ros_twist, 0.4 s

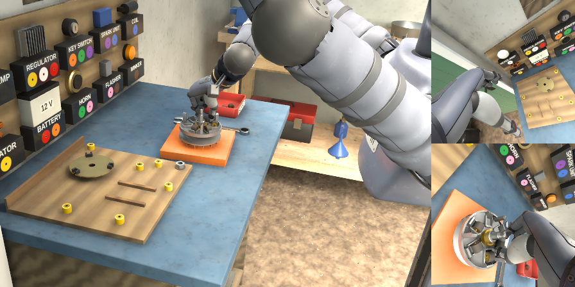R 512 -193 80, -10 -29 -95, 95 -30 -1, 2, tips 14 33 124, 16 57 126, 7 44 64, -10 41 57, -21 41 52. L 579 119 444, 0 0 -100, -100 -9 0, 96, tips 15 12 123, 21 -106 124, 4 -106 125, -13 -107 122, -28 -104 102. Base. Camera 330 877 570, 12 -88 -46, -98 -17 6

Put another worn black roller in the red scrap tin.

right_twist: {linear: {x: 0.036, y: 0.000, z: 0.001}, angular: {x: 0.01, y: -0.02, z: 1.26}}
right_gripper: {position: 0.000}
right_thumb: {thumb_x: 0.000, thumb_y: 0.000, thumb_z: 0.000}
right_index: {index_x: 0.000, index_y: 0.000, index_z: 0.000}
right_middle: {middle_x: 0.000, middle_y: 0.003, middle_z: -0.002}
right_ring: {ring_x: -0.001, ring_y: 0.004, ring_z: -0.003}
right_little: {little_x: -0.001, little_y: 0.003, little_z: -0.002}
left_twist: {linear: {x: 0.000, y: 0.000, z: 0.000}, angular: {x: 0.00, y: 0.00, z: 0.00}}
left_gripper: {position: 0.096}
left_thumb: {thumb_x: 0.000, thumb_y: 0.000, thumb_z: 0.000}
left_index: {index_x: 0.000, index_y: 0.000, index_z: 0.000}
left_middle: {middle_x: 0.000, middle_y: 0.000, middle_z: 0.000}
left_ring: {ring_x: 0.000, ring_y: 0.000, ring_z: 0.000}
left_little: {little_x: 0.000, little_y: 0.000, little_z: 0.000}
cmd_vel: {linear: {x: 0.000, y: 0.000}, angular: {z: 0.000}}
